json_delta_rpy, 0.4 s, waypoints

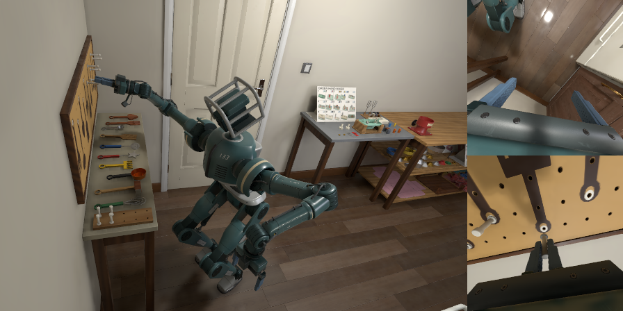R 456 -487 460, 90 -36 24, 37 93 0, 11. L 317 471 57, 0 0 -100, 0 100 0, 110. Base. Camera 860 816 961, -61 -58 -54, -75 64 15

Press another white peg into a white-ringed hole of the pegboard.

{"right": {"position": {"x": 16.9, "y": -5.1, "z": -1.1}, "rotation": {"roll": 0.4, "pitch": 0.7, "yaw": 0.1}, "grip": 0.00}, "left": {"position": {"x": 0.3, "y": 0.2, "z": 0.2}}}
